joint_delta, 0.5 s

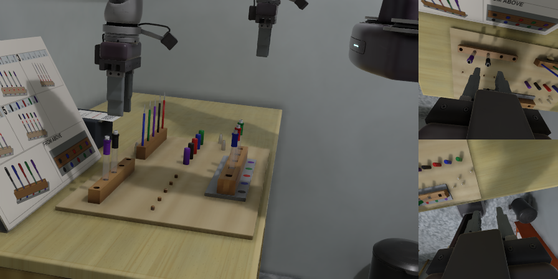R joints 25 18 20 118 0 24 -25, 348 -321 258, 0 0 -100, 0 -100 0, 34. L joints -5 60 12 63 0 46 5, 574 146 165, -1 0 -100, 1 -100 0, 34. Torso joints 839. Base. Camera 256 1071 369, 15 -96 -25, -98 -17 9

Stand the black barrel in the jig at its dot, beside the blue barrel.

R500500500500499501501500 L502519497483497497500500 B500500500
